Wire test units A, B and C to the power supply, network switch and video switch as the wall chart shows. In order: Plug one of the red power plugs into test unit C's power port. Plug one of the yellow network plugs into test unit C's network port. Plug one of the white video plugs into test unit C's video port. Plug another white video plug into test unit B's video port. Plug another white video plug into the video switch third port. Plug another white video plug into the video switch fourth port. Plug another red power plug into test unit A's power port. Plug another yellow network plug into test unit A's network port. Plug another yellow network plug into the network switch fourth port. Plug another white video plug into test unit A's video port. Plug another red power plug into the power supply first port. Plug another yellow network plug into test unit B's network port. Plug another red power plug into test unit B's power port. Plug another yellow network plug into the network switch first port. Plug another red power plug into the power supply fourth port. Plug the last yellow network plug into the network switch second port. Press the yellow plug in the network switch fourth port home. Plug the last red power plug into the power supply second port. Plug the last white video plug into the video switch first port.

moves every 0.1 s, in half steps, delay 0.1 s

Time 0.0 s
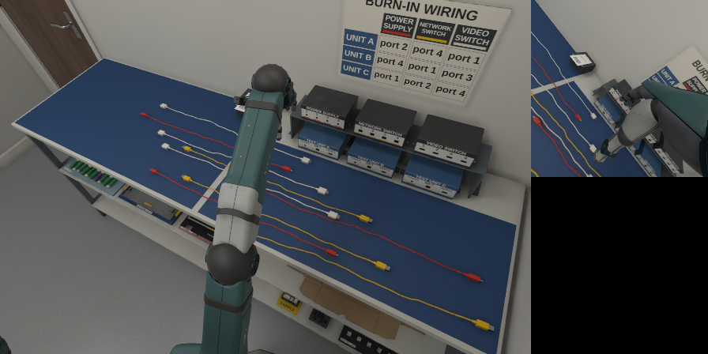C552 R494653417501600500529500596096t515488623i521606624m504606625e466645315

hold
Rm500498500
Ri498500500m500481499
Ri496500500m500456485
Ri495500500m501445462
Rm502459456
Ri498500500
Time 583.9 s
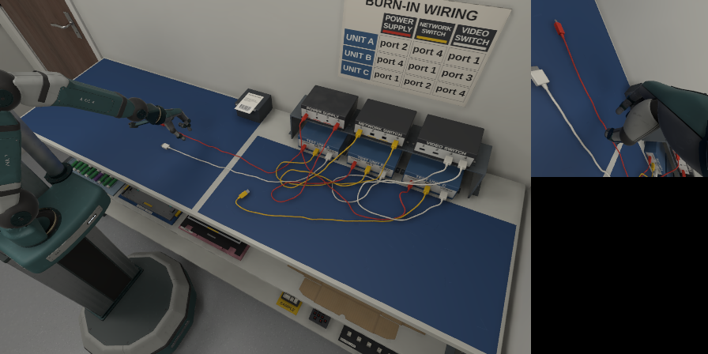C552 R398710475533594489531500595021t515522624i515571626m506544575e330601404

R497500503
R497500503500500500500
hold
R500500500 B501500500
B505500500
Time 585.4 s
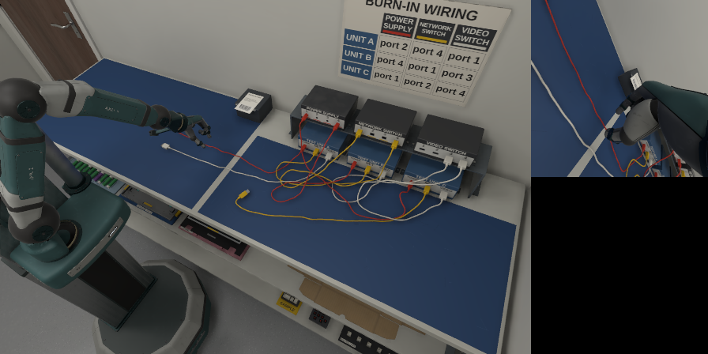C552 R422711461533594489531500595021t515522624i515571626m506544575e354601390

B557500500
B560500499
B563500499
B565500499
B568500499
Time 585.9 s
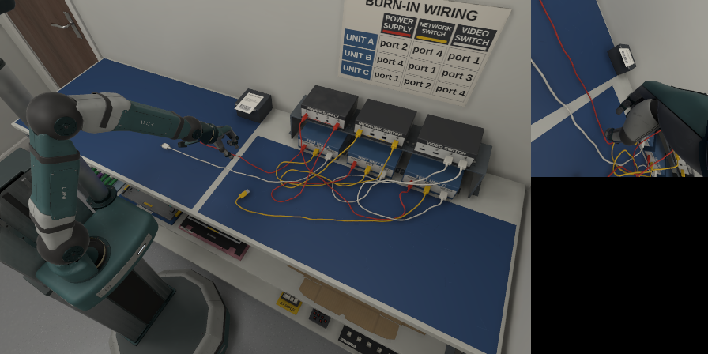C552 R452711443533594489531500595021t515522624i515571626m506544575e388601370

B570500499
B571500500
B572500500
B573500499
B574500499
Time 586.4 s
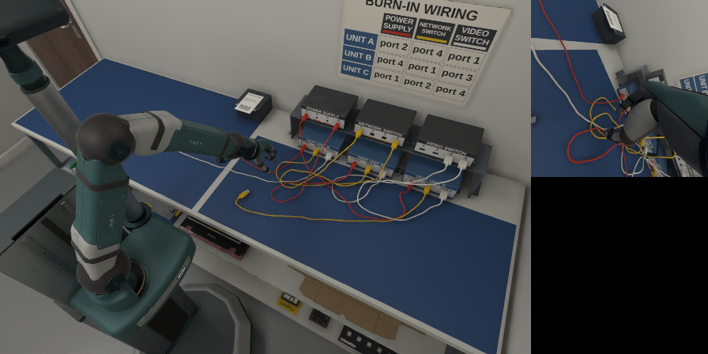C552 R483711426533594489531500595021t515522624i515571626m506544575e415601355

B574500499
B573500500
B571500500
B571500499
B569500499
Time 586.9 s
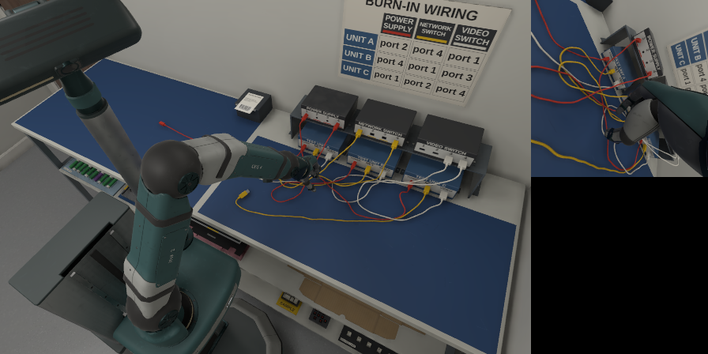C552 R521711403533594489532500595021t515522624i515571626m506544575e457601330

B567500499
B565500499
B562500500
B559500500
B555500499
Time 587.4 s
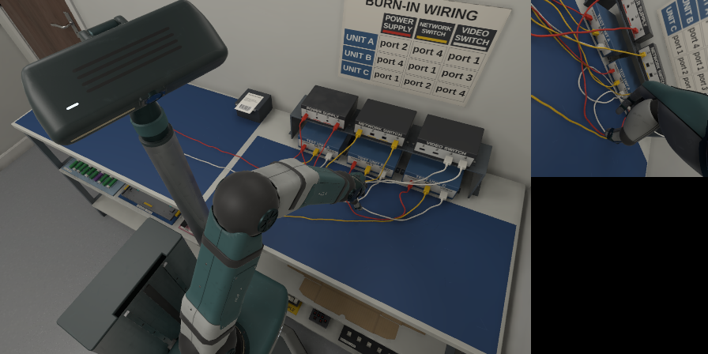C552 R553711384533594489532500595021t515522624i515571626m506544575e487601312

B552500499
B548500500
B544500500
B539500500
B534500500
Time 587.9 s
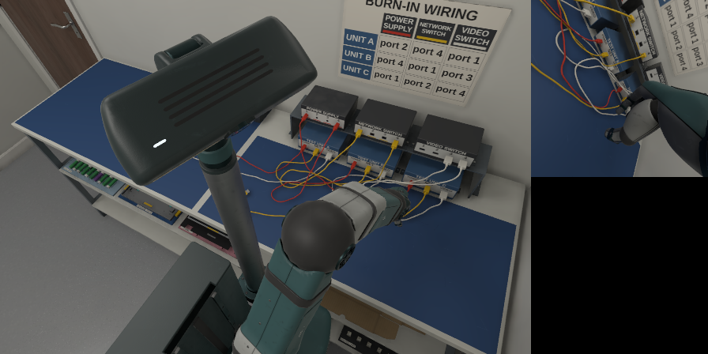C552 R574711372533594489532500595021t515522624i515571626m506544575e505601301

B529500500
B524500499
B519500499
B514500500
B509500500
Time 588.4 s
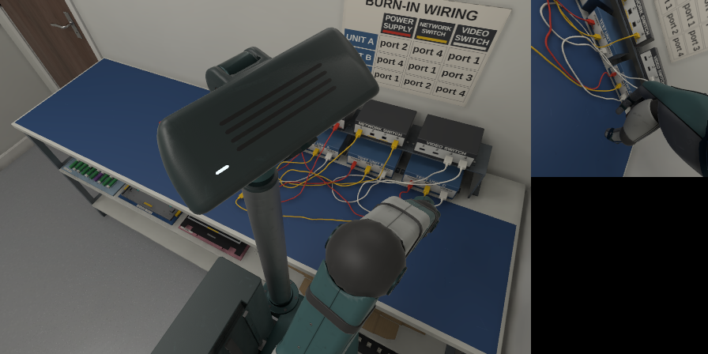C552 R588711363533594489532500595021t515522624i515571626m506544575e520601293

B504500501
B500500505
B499500514
B500500525
R500500500 B500500535
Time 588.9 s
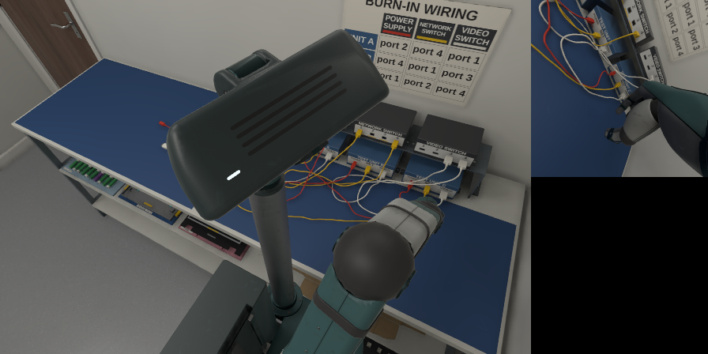C552 R586711366533594490530500596021t515522624i515571626m506544575e520601294

B500500543
R497500501 B500500551
B500500558
B500500564
B500500570
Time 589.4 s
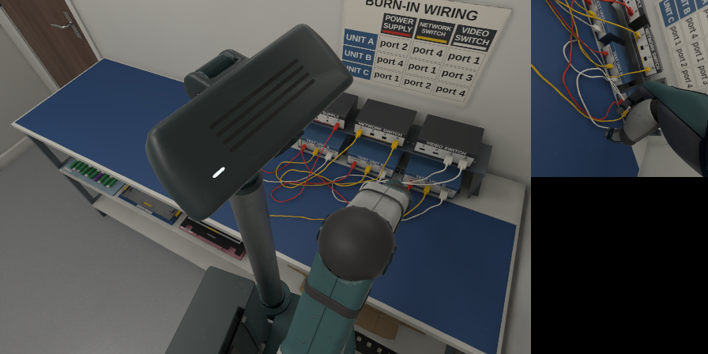C552 R566711384534594496511500599021t515522624i515571626m506544575e514601302

R497498501 B500500574
B500500577
B500500579
R500500500500500500500 B500500580
B500500579
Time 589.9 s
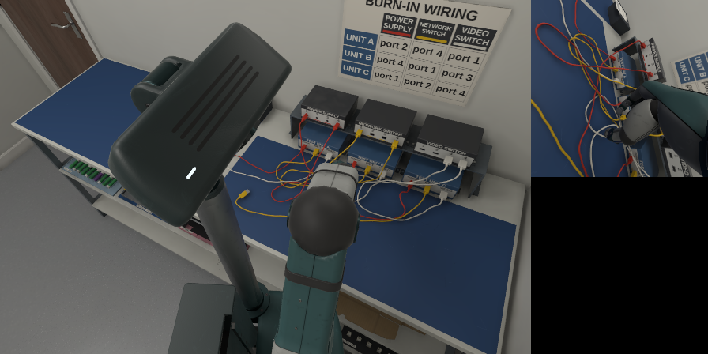C552 R533710403534594505485500599021t515522624i515571626m506544575e505601309

B500500576
B500500573
B500500569
B500500563
B500500556
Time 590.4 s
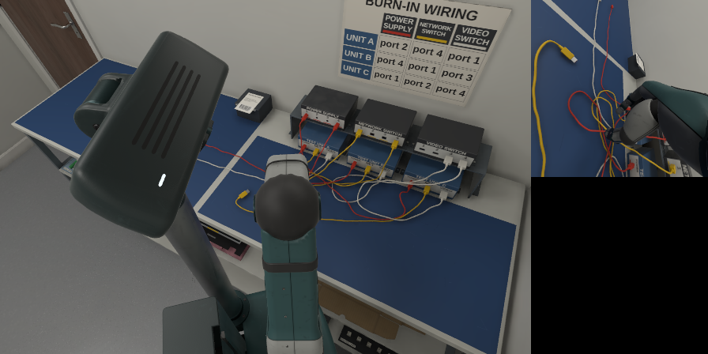C552 R493711413531594515457500590021t515522624i515571626m506544575e493601315

R501500498 B500500549
B500500540
B500500531
R502500501 B500500522
B500500512
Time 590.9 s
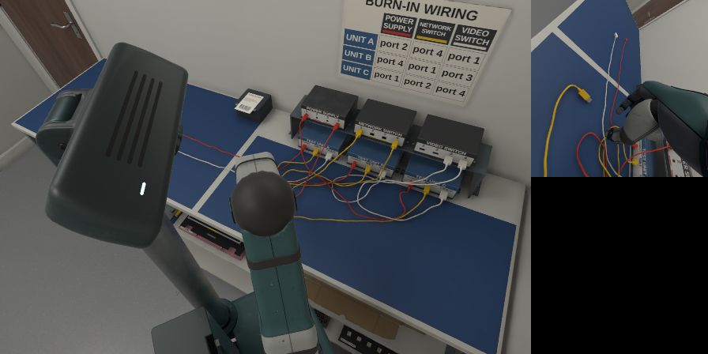C552 R468711413528594520442500582021t515522624i515571626m506544575e485601317

R502498501
hold
R501500498
hold
hold
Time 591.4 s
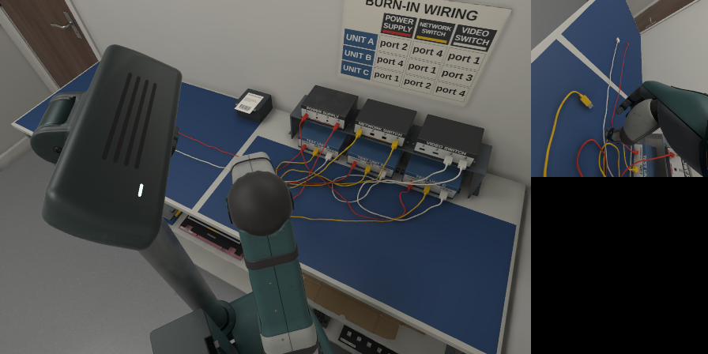C552 R465711413528594520441500581021t515522624i515571626m506544575e484601317

R482518510500498500500
R465534519499496502500
R460540521499494502500
R464534517
R479520508
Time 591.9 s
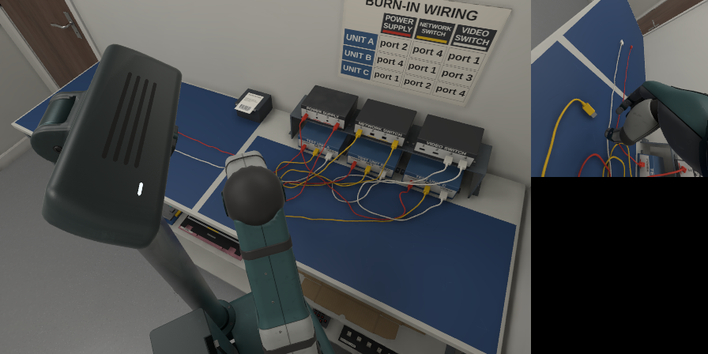C552 R459718417527594521438500579021t515522624i515571626m506544575e481605322

R492506503500498500500
hold
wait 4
R498498499
hold
hold
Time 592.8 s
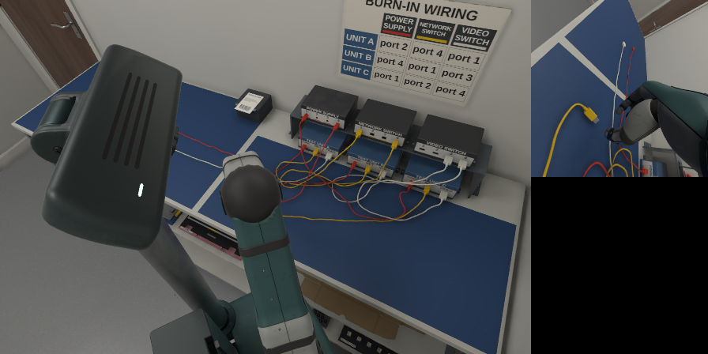C552 R457719418526594521437500578021t515522624i515571626m506544575e480607325

hold
R483520499499500502500t500503500i500496500m500500499
R469542497498498504500t501508499i501491498m500500498
R477560498t500504500i500496499m500500499
R492566499t500499500i500502500m500500501
R498554499
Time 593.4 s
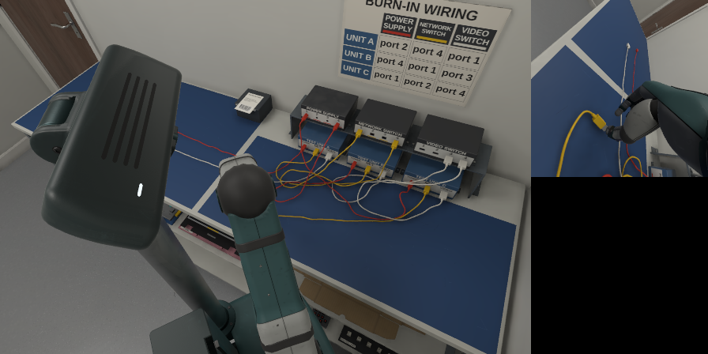C552 R452729417525595520437500577013t515527624i516566624m506544573e476613331

R500536500
R501518498
hold
Rt500501500
Rt500505499i500495499m500500499
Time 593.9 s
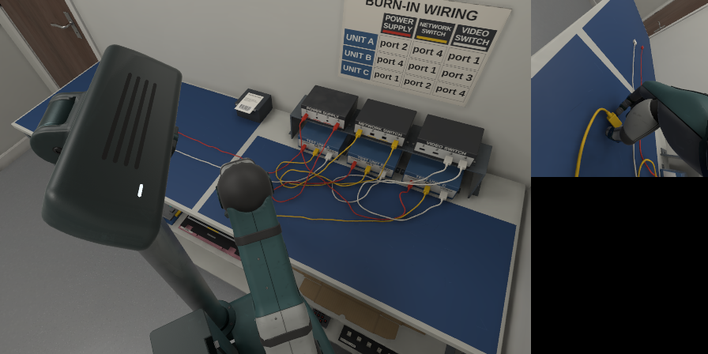C552 R452735417525595521437500577017t515524624i515569625m506544574e476616334

Rt501510498i501491498m500500497
Rt502515496i502485496
Ri502487497m500500497
Rt501509498i501490497m500500497
R500496500t500506499i501493498m500500497
R500476500t500507499i501491498m500500497
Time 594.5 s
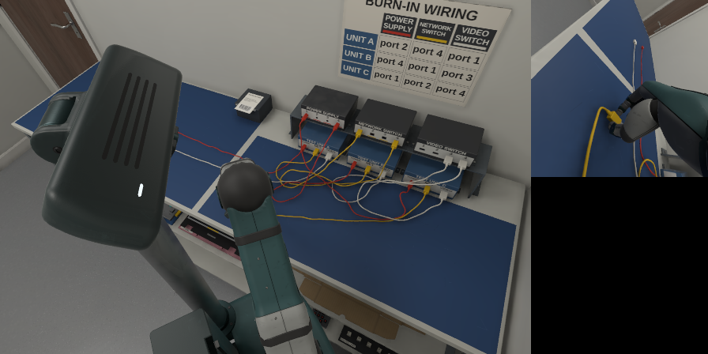C552 R452736417525595521437500577004t516534622i516561624m506544570e476616334

R500458500t500503499i500496499m500500497
R501468498t500501500i500498500m500500497
R500488500m500500497
Rt500503500i500497500m500500497
Rm500501498
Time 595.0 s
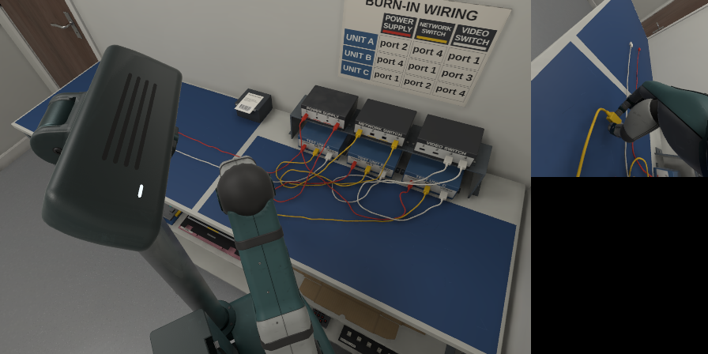C552 R452730417525595521437500577006t515532623i516562624m507544565e476612331

hold
R503488499t501504499i501495499
R503458499498500499500
R515436496497498497500t501505499
R552444486495494487500
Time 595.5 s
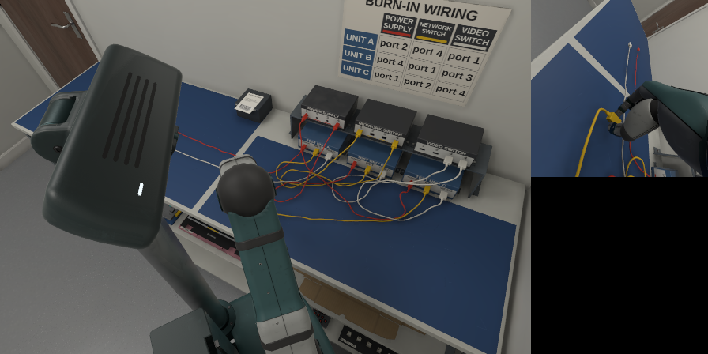C552 R453724417525595520437501577005t515533623i516561625m507545564e478608326

R590466477492492479500
R606486474491490476500i500495498
R610498471489490475500t501506499i501493498
R612502467487490476500t500507498i501491497m500500499
R613502464486488478500t501509497i502490497
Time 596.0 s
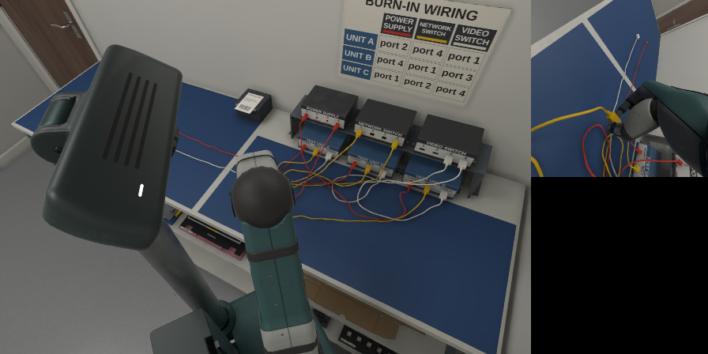C552 R475717411540590516432517572005t516533623i516561625m507545564e485603320

R614502457486486478500t501511497i502488496
R612502452483486479500t501512496i502487495
R608502446482486481500
R605506442481486483500i502486495
R601518443482486485500t500512496i502487496
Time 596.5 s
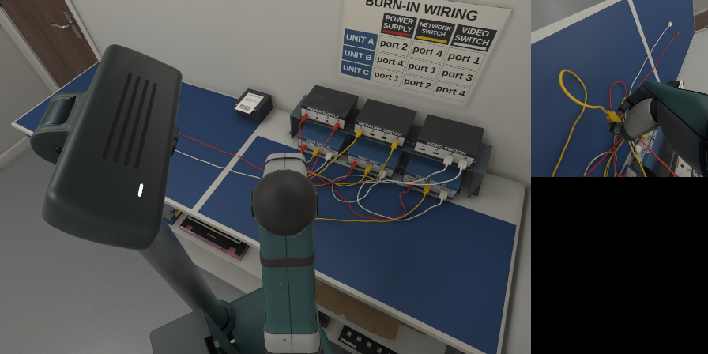C552 R504717399555583510430540559004t516534623i516560624m507545563e494600315

R590536453483490488500
R563560482
R541572512
R532556530498504499500
R528532530
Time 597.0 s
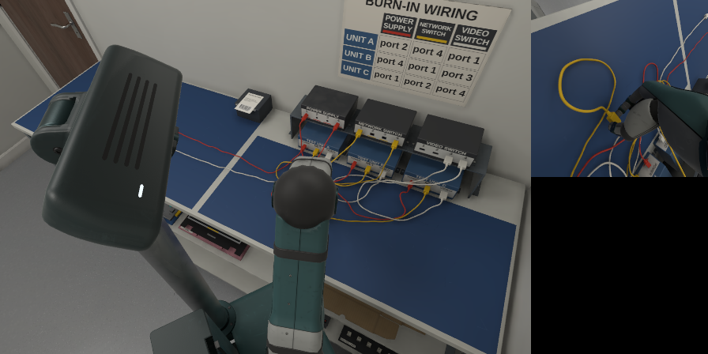C552 R524731392561579505430551549003t515534623i516561625m507545563e503606324

R517512516
hold
Rt501507498i501492497
Rt501503499i501495498
Rt501502500i501496499
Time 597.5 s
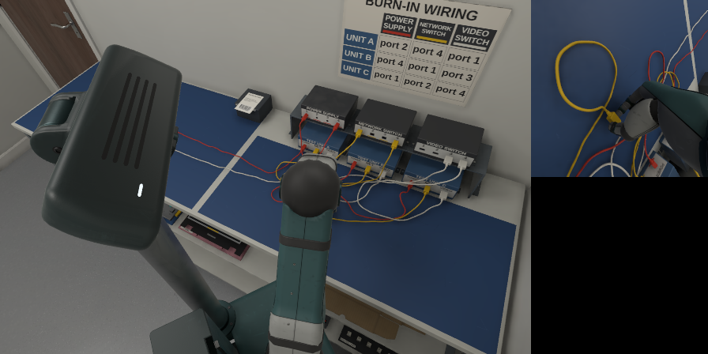C552 R527733395562579504431552550004t515534623i516561625m507545563e504608326

Rt500501500i500499500
Rt499500500i500501500
Rt500498500i500503500
Rt500495500i500505500m500500501
Rt500492500i499507500m500500502
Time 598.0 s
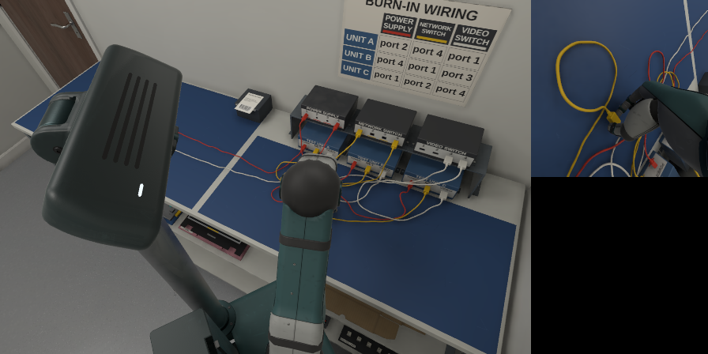C552 R527733395562579504431552550007t515532624i516563625m507545563e504608326

Rm500499506
Ri500503500m500500506
R499494502m500500506
R497472503i500502501
R496450505504506502500
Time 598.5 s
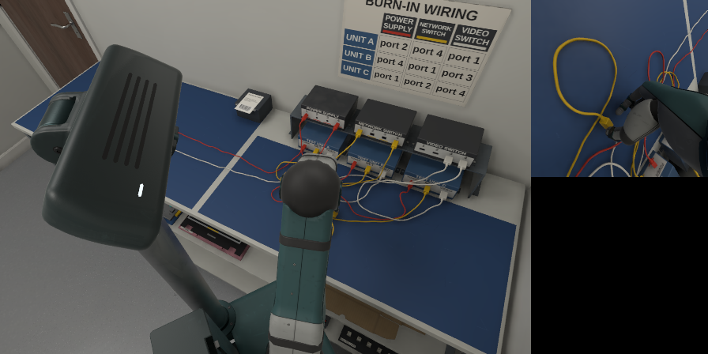C552 R527732395562579504431552550017t515525624i515569625m507544570e503607325

R498444504513532510500m500500502
R501452503522558519500
R504468502528570526500m499500502
R506480501531574529500
R507484499533574533500m500500502
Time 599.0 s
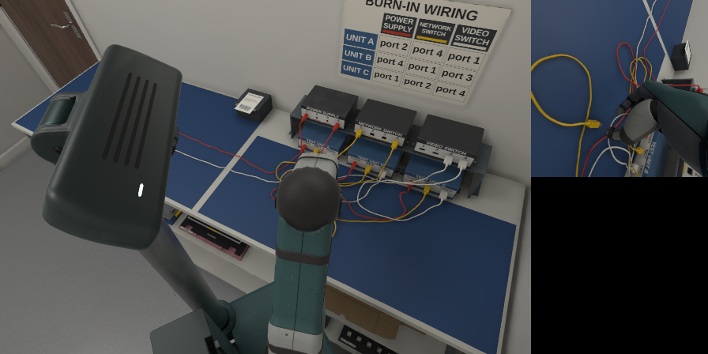C552 R526720396548587495455530584018t515524624i515571626m506544573e502601316

R505484498534572535500
R506486496535570538500
R509486495536568541500
R507486494537566543500
R506488492538564546500
